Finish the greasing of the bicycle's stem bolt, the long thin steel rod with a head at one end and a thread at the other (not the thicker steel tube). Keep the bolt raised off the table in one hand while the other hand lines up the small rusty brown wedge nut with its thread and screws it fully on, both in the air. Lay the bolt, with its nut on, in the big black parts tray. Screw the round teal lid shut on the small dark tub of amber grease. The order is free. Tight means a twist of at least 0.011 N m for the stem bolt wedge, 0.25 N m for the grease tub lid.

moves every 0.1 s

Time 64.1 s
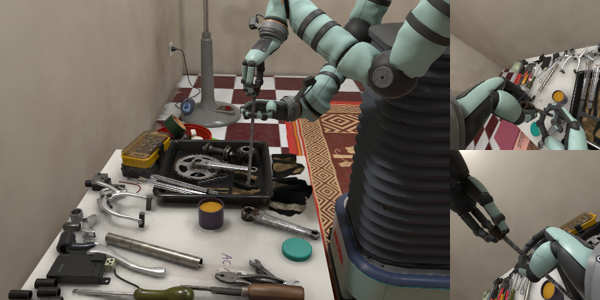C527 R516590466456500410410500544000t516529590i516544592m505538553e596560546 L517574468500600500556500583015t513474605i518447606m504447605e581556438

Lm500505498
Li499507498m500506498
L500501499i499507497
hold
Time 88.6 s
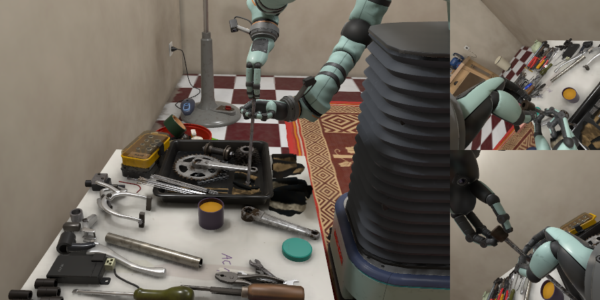C527 R516590467456500410410500544000t515530590i516544591m505538553e596560546 L517575468500600499518501598020t512477605i518444605m504445605e533509424

Lt500510500i500490500m500490500
Li500492500
hold
hold
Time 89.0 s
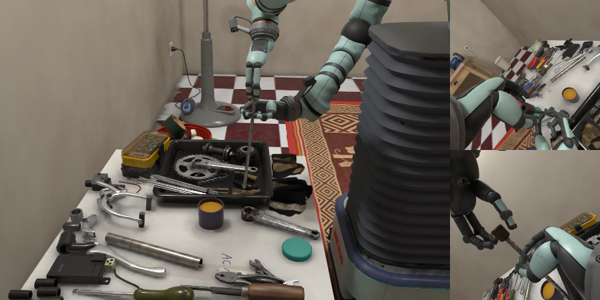C527 R516590467456500410410500544000t515530590i516544591m505538553e596560546 L517575468500600499518501598038t512486605i518436605m504436605e533509424

hold
Lt501500500
hold
L501501500500498500500
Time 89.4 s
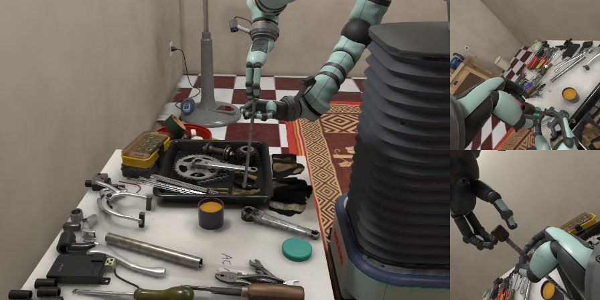C527 R516590467456500410410500544000t515530590i516544591m505538553e596560546 L517575468500600499517501598038t513486605i518436605m504436605e533509424

L501501500500484500500
L501500499500469500500
L501500500500457500500
L502500500500450500500
